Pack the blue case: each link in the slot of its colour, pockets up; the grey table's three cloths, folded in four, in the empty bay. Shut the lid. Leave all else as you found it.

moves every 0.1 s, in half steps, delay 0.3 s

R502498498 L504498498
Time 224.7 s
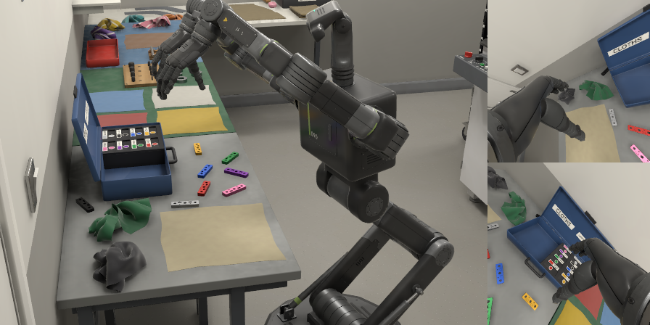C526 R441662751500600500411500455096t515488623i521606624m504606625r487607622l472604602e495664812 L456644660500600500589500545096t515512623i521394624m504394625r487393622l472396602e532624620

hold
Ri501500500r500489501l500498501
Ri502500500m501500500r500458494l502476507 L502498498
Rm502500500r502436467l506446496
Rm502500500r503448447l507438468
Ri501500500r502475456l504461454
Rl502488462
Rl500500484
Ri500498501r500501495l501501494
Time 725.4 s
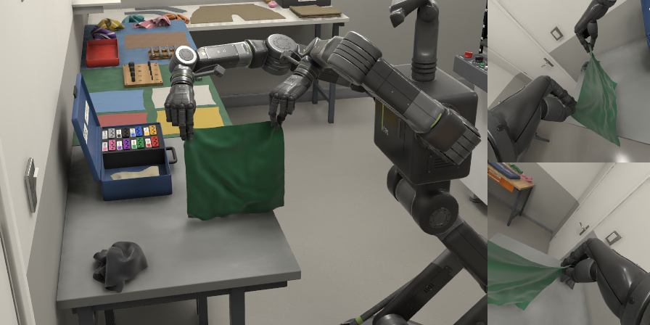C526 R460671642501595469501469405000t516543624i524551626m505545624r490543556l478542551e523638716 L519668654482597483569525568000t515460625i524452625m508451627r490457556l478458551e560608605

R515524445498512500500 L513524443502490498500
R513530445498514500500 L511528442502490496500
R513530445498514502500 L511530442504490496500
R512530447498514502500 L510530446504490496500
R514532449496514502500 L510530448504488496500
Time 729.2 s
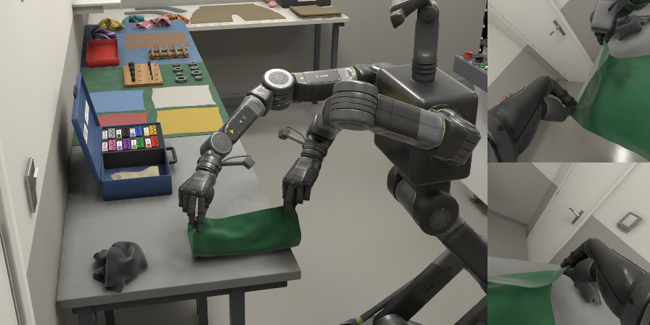C526 R468712600486589458472455415000t516543624i524552626m505544624r490543556l478542551e522660703 L527709613488597481550523583000t516460624i525452625m508451626r490457556l478458551e556625579

R496514554492484502500 L497514556488512509500e477530565
R494518552492486502500 L498518554488512509500e477542557
R494522552492486502500 L498522552490512510500e478554547
R496526548492484502500 L496528550490510510500e478564543
R494530546492486502500e508522500 L496532548490510510500e484560549
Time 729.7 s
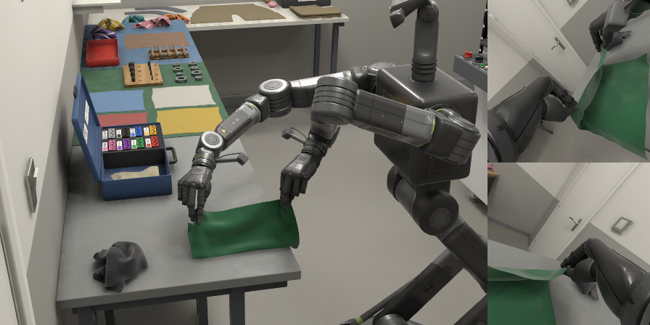C526 R466714612489585448483447417000t516543625i524551626m505544624r490543556l478542551e521672716 L525711626479593470554536576000t515460625i524452625m508451626r490457556l478458551e549630598

R496536540492488500500e510540492 L498536544489510512500e491548560
R494536538492488500500e511546484 L498540540489510512500e497536566
R496536534492490500500e509538478 L498542538489510512500e501534566
R497528526492492502500 L498542534490508510500e505536564
R499520518494494502500 L499532526494506508500
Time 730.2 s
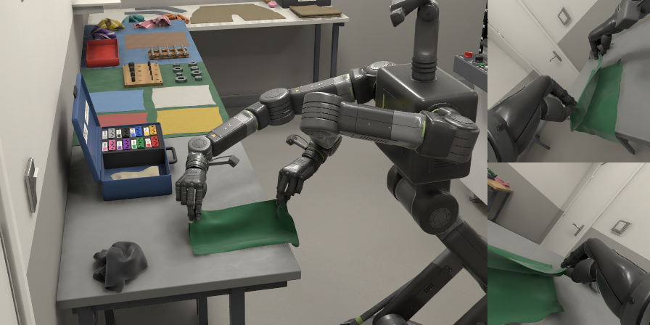C526 R464721624495580441494440420000t516543625i524551626m505544624r490543556l478542551e524681720 L523719639469588463557548567000t515460625i524453625m508451626r490457556l478458551e544644611

R502516510 L499522516496504506500
R502506504498498500500 L502508504
hold
hold
hold
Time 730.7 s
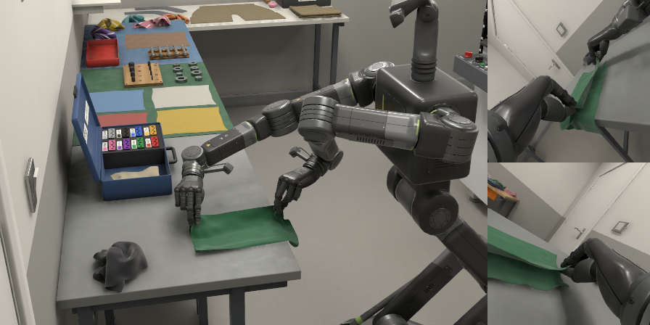C526 R463728631499577436499436423000t516543625i524551626m505544624r490543556l478542551e526688715 L521728646460582459557557559000t515460625i524453625m508451626r490457556l478458551e545652625

R502498500
hold
hold
hold
R502496498
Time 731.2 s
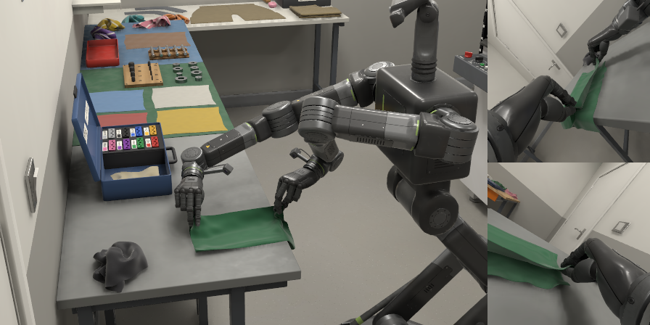C526 R463729631499576435499435424000t516543625i524551626m505544624r490543556l478542551e526688714 L521728647460582459557558559000t515460625i524453625m508451626r490457556l478458551e545652625

R502496496 L502498496
R502496496 L502500494
hold
hold
hold
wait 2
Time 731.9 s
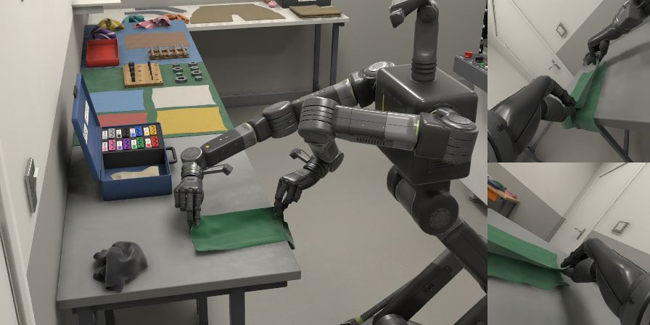C526 R462729631499576435499435424000t516543625i524551626m505544624r490543556l478542551e526688714 L521729646460582459557557559000t515460625i524453625m508451626r490457556l478458551e544652625

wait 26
R504498500502500500500 L504498500500502500500
R504500500502502500500 L506500500500504498500
R504500502502502500500 L506502500502506498500
R506502502 L506504500502508498500e497508488
R506502500502502500500 L506504500502508500500
R506502500 L508504500502508498500
R506500502502502500500 L508504500502508498500e498508492
R506502504502502500500 L506504500502508498500e497508486
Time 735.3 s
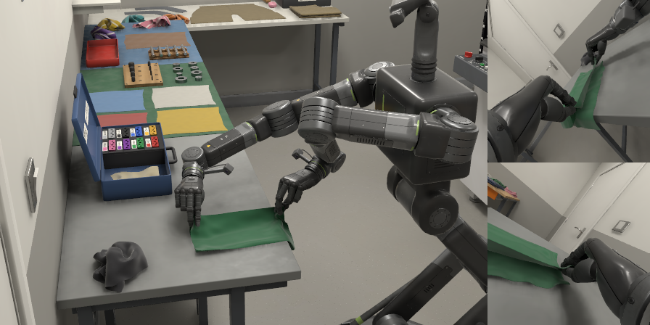C526 R463729631499577436498436423000t516543625i524551626m505544624r490543556l478542551e526688716 L522729646459583461560556557000t515460625i524453625m508451626r490457556l478458551e544652624

R506504504502502500500 L506504500502508500500
R506504502504502500500 L506502500502508500500e498508492
R504502502 L506500500
hold
hold
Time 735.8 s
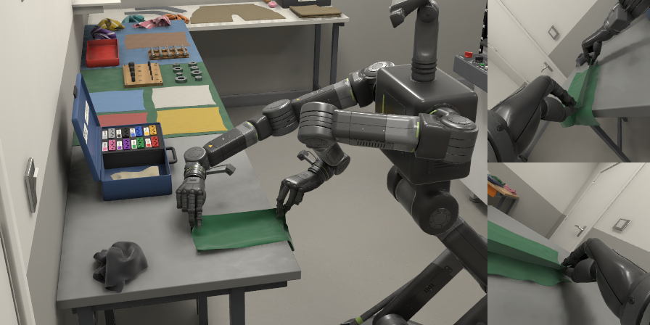C526 R464731632498578438497438422000t516543625i524551626m505544624r490543556l478542551e526689719 L523731647458584465565555553000t515460625i524453625m508451626r490457556l478458551e544654621

hold
R502496498
R502494498t501514494i497490496m501498497r500500501l501499501 L502496498t502484494i498504498m497508495r500500501l500500501
Rt500501498i500504500m501509500r500497503l501498503 Lt501497498i500494501m499496498r500501504l501502503
R504492498t499488500i500511500m501516501r500497506l501497506 L502494498t500509500i500484501m499486500r500502508l501503506
Rt498484500i500513499m500517501r500499505l500499505 L502494498t500513500i500485500m500484499r500501505l500502504
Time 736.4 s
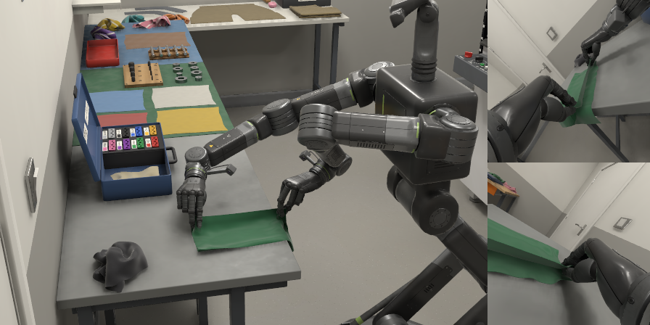C526 R464731633497579439497439421000t516543625i524551626m505544624r490543556l478542551e526688720 L524731647457584466566554552000t515460625i524453625m508451626r490457556l478458551e544655621

R502494498t498482501i499512499m500519502r500500504l500499503 L502494498t500514501i500485500m499486500l500501503
Rt499492500i499506499m500509500r500500502l500500502 Lt500507500i499493500m500494500r500500502l500500502
R502496498t500498500m500503500r500500502l500500502 Lm500499500
Ri500499500r500500502 Lr500500502l501500502
Rr500500502l500500502 Li500501500r500500502l501500502
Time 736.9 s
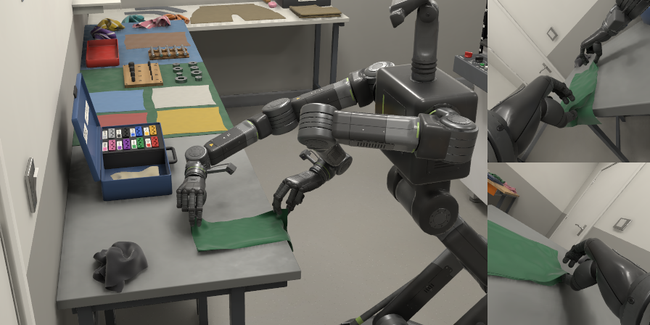C526 R464730633497579439497439421023t515528624i524566625m506566625r490541562l478539557e526688720 L524730647457584467566554552023t515472624i524435625m506434625r490459562l478461556e544654620

Rr500500502
R502496502 L504498500
R504496508 L508496504500502500500r500501501
R503492514 L516492509500506500500e503488514
R505486522502504500500 L523486513500510498500
R507476526504508500500 L526480511500514498500
R509470526506510498500 L526472507502518496500
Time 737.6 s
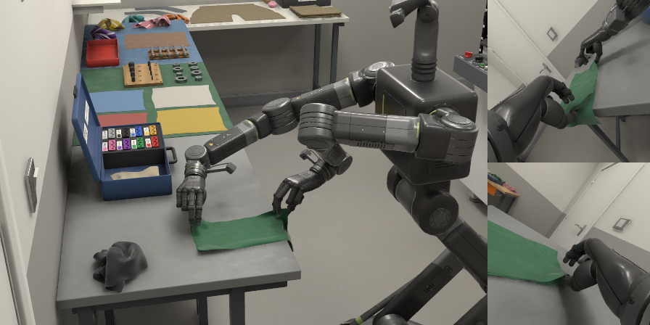C526 R464730633497579439497439421024t515527624i524566625m506566625r490540566l478539560e526688721 L524730648457584467566554552024t515473624i524434625m506434625r490459566l479461559e544654621

R509468524508512498500 L520468499504520494500e497478468
R511466521510514498500 L514468491504520492500e494484448
R511466517510518498500 L505472482502520492500e495482440
R513464515510518498500 L497474476502520490500e497482428
R515468515510518496500 L491476474502520490500e500486418
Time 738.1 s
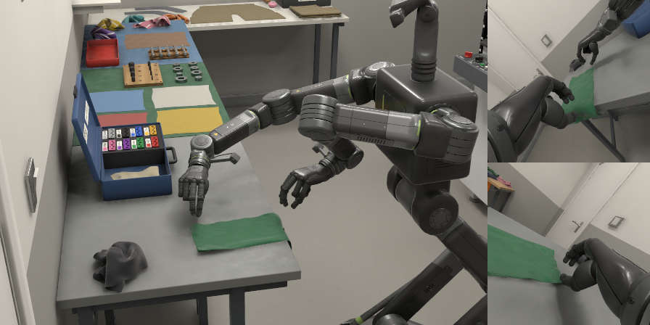C526 R465725640494581442491442419024t515527624i524566625m506566625r490540566l478539560e526684734 L529725651456586474574552543024t515473624i524434625m506434625r490460566l479461559e544649620

R515468513510518496500 L487474471502520490500e504488408
R518472511508518496500 L487476469502520490500e510482410
R518474509508518496500 L487476467502520490500
R518474509510518494500 L487478467502520490500
R518476509510518494500 L487478469502520490500
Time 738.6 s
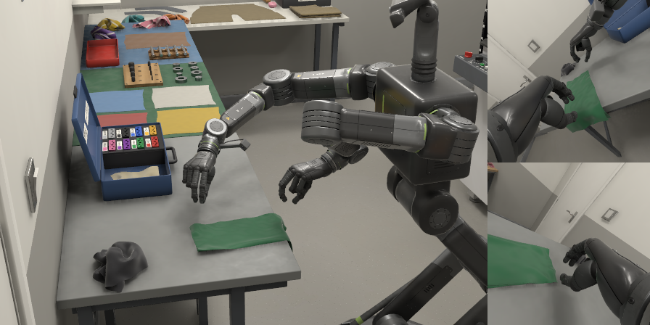C526 R467717645487586451476450417023t515527624i524566625m506566625r490540566l478539560e526671745 L528719645459590483585544530024t515473624i524434625m506434625r490460566l479461559e544645601

R516474511510518496500 L487476469502520490500
R516476511510518496500 L487476469502520490500
R518474509510518496500 L485476467502520490500
R518476509510518494500 L485478469502520490500
R516474511510518494500 L487478469502520490500e551472434
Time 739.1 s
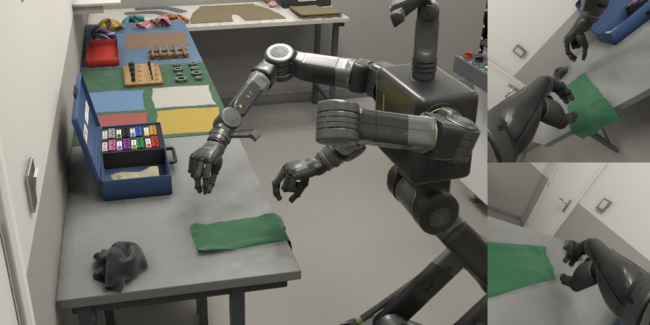C526 R471712648483590461461457418023t515527624i524566625m506566625r490540566l478539560e526651747 L525714638466593492592535516024t515473624i524434625m506434625r490460566l479461559e551636581

R516476511510518496500 L489480473502518492500e549472440
R514478511508518496500 L491482478502516492500
R512482509506514496500e517450473 L493484484502512494500
R508486506506510498500e511474488 L495488488502508496500
Re504490496
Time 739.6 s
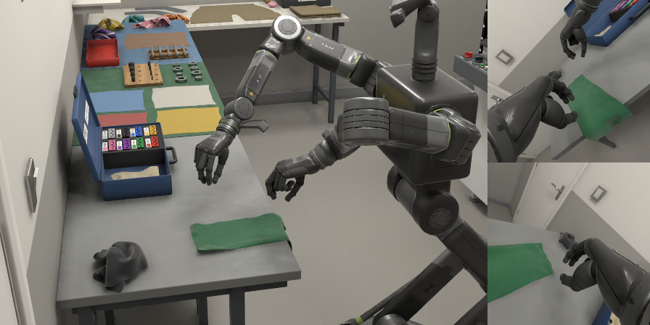C526 R474706651481594471447465423023t515527624i524566625m506566625r490540566l478539560e530627739 L521709631473596499596527500024t515473624i524434625m506434625r490460566l479461559e563628564

hold
hold
L502498500
hold
B494501500
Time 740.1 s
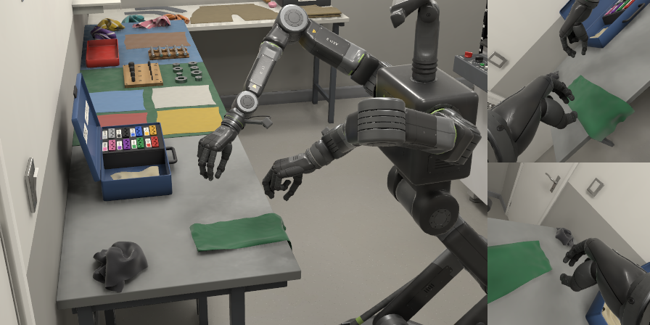C526 R475704653480595476441469426023t515527624i524566625m506566625r490540566l478539560e533620735 L520707628476597502597524494024t515473624i524434625m506434625r490460566l479461559e568627558

B480504500
B466507500
B459508500
R514490499 B462508500
B474505500
hold
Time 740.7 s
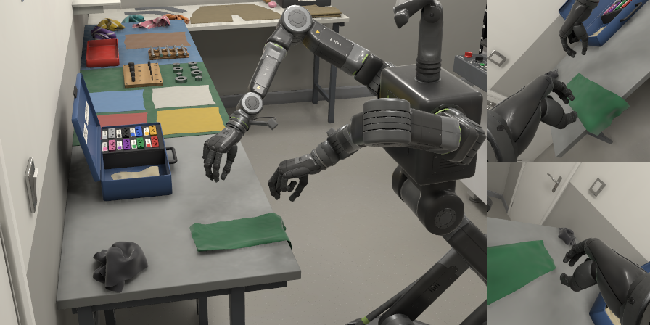C526 R482705653481595476440470426023t515527624i524566625m506566625r490540566l478539560e541619735 L527707628477597502597523494024t515473624i524434625m506434625r490460566l479461559e576626558

hold
hold
L500498502
hold
hold
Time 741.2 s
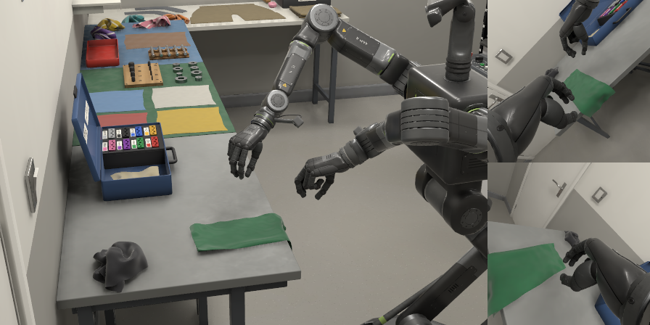C526 R495704653480595476441469426023t515527624i524566625m506566625r490540566l478539560e552620735 L540707628476597502597524494024t515473624i524434625m506434625r490460566l479461559e587627558

hold
hold
hold
hold
hold
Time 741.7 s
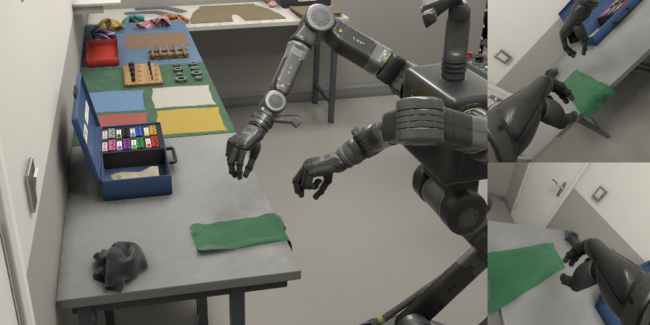C526 R495704653480595476441469426023t515527624i524566625m506566625r490540566l478539560e552619735 L540706629476597502597525494024t515473624i524434625m506434625r490460566l479461559e587626558

R520500505498502504500t500495500i500506500m500505500 L506502500500502506500t500505500i500495500m500495500
R536504512494506506500t500489500i500511500m500511500 L508510498501502512500t500510500i500489500m500490500
R553510516490510510500t500484500i500516500m500516500 L510518498503504518500t500515500i500484500m500485500
R565514521487510511500e503542568 L510522498503506524500t500512500i500487500m500488500e489562481
R573516521487512513500e502566582 L512524501503506526500t500508500e489582473
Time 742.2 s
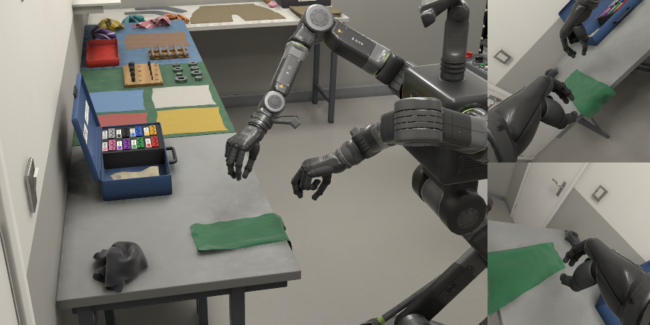C526 R496704653480595476441468426025t515527624i524567625m506567625r490540566l478539560e552620736 L539707629475597502597525494025t515473624i524434625m506433625r490460566l479461559e587627558

R573518523485512513500e502584582 L512526499505506526500e495594472
R573522519485512515500e503598572 L512528499505506528500e503596470
R567524513485510517500e501610560 L512526497505506528500e509594476
R562532505483508517500e500618542 L514528499505506528500e515596477
R556534501483508519500e501618526 L512528499505506528500e521592477
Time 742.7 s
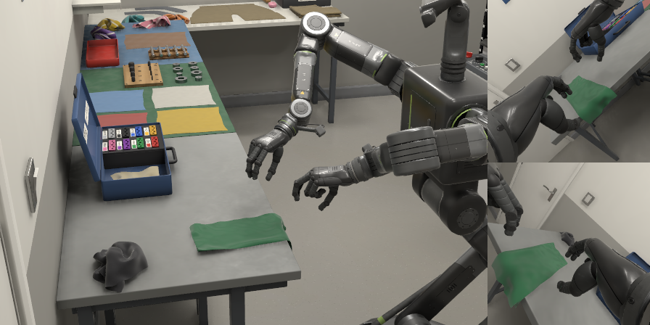C526 R511708658468589468438455436056t515511624i524582625m506583625r490540566l478539560e553631753 L541713628457590505589544490056t515489624i524417625m507418625r490460566l479461559e585644553

R554536498483508521500e501614512 L510528498505506528500e527588479
R552536496481506521500 L508528496505506528500e531582483
R550538494481506523500 L504528498505504528500e533578487
R550538492481506523500e507600484 L500532500505504528500e530576493
R540538492483506523500e515600487 L494532500507504528500e530570499
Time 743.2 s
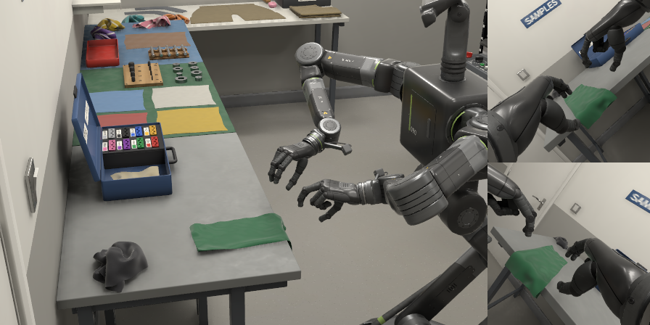C526 R525715660451577460442437449057t515511624i524582625m506583625r490540566l478539560e553660762 L543719628437577511576564488057t515489624i524417625m507417625r490460566l479461559e589667547

R526540493483504521500 L492532500507502528500e528568503
R510540490483504523500 L492530502507502528500e526564509
R501542488483502523500 L490532502507502528500
R495540486483502523500 L490534502507502528500
R493538488483502523500 L490532502507502528500
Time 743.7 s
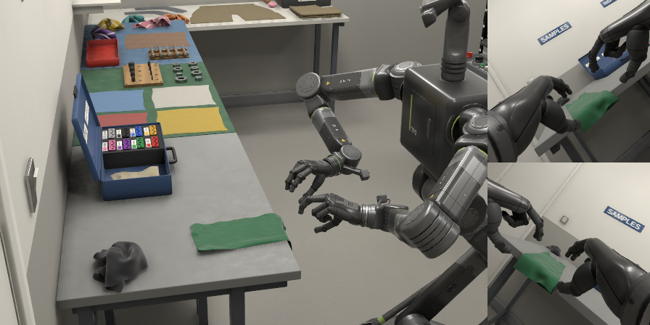C526 R535724658436559452453419464057t515511624i524582625m506583625r490540566l478539560e555683759 L542727628420558516557581489057t515489624i524417625m507417625r490460566l479461559e597685546

R493538488483502523500 L490532502507502528500
R492540490483502523500 L490532500507502528500
R492536490485502523500 L490530500507502528500
R492530492485502523500 L492526500507500526500
R492524494483502523500 L494522500507500526500
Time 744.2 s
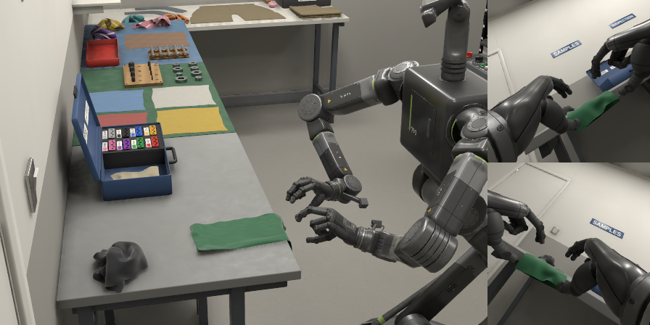C526 R533733655425537446470407478057t515511624i524582625m506583625r490540566l478539560e557697751 L538735628409536520535593493057t515489624i524417625m507417625r490460566l479461559e598698552

R494522498483500523500e521544471 L494520500507500526500e511544533
R496518498487500521500e521538475 L494516500505500524500e515542529
R498516500489500518500e517530475 L496514500503500520500e515536525
R498508500491500514500e513522481 L498508500503500514500e511524519
R498504500494500508500e513516489 L498506500502500508500e509518512
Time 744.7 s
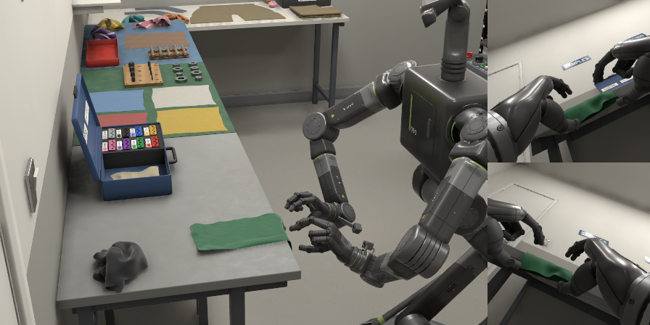C526 R531740653419512443490401493057t515511624i524582625m506583625r490540566l478539560e561709741 L536740628403512522511599498057t515489624i524417625m507417625r490460566l479461559e598708560

R498502500498500504500
hold
L502498500
hold
hold
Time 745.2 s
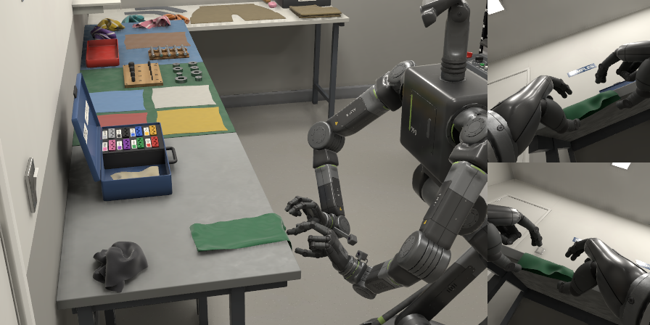C526 R530742653419500442500400500057t515511624i524582625m506583625r490540566l478539560e564714737 L535743628403500522500600500057t515489624i524417625m507417625r490460566l479461559e601714565

hold
hold
R500500502 L500498502
hold
hold
L500498500
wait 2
R498496502t500495500i500505500m500505500 L500500500t500505500i500495500m500494500
R496494502t500490500i500511500m500510500 L496502500t500510500i500490500m500489500
R488492499 L488504497
R480490497 L480502497
